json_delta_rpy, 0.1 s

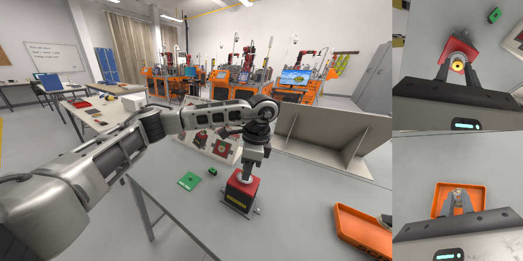R 537 -314 937, 65 10 -75, 15 -99 0, 18. L 465 56 992, 1 0 -100, 99 13 1, 35. Base. Camera 120 44 1301, 77 43 -47, 49 -87 0

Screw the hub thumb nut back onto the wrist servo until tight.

{"right": {"grip": 0.00}, "left": {"grip": 0.00}}
